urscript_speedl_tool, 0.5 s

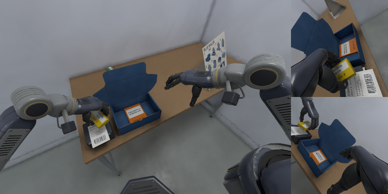R 134 324 305, -21 97 15, -78 -26 58, 96, tips 15 -12 123, 21 105 125, 4 106 125, -13 107 121, -28 105 102. L -203 427 262, -3 100 4, -69 1 -73, 47, tips 15 -15 124, 21 -77 125, 4 -77 125, -12 -77 121, -27 -73 110. Base. Head -8 48. Camera 1379, 0 74 67, 100 0 0

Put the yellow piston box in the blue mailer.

speedl(in_tool([0.000, -0.001, 0.000, 0.00, 0.00, 0.00]), a=5) # right
rq_move(0) # right
set_thumb([0.000, 0.000, 0.000]) # right
set_index([0.000, 0.000, 0.000]) # right
set_middle([0.000, 0.000, 0.000]) # right
set_ring([0.000, 0.000, 0.000]) # right
set_little([0.000, 0.000, 0.000]) # right
speedl(in_tool([0.068, -0.215, 0.021, 0.04, -0.14, 0.58]), a=5) # left
rq_move(169) # left
set_thumb([0.000, 0.000, 0.000]) # left
set_index([0.000, 0.000, 0.000]) # left
set_middle([0.002, 0.001, 0.000]) # left
set_ring([-0.002, 0.001, 0.000]) # left
set_little([0.000, 0.000, 0.000]) # left
set_base([0.000, 0.000, 0.000])
set_head([0.00, 0.00])
